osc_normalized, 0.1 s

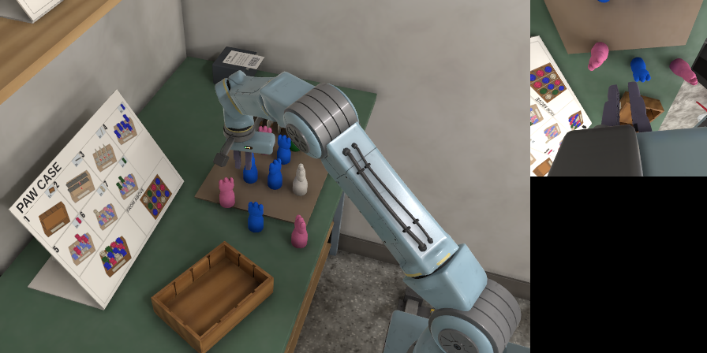R 593 -322 965, -1 -1 -100, -99 -15 1, 13. Base. Camera 206 614 1866, 24 -69 -68, -94 -33 1

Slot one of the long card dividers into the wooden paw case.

[0.106, 0.046, -0.042, 0.005, 0.004, -0.066, 0.64, 0.000, 0.000, 0.000]
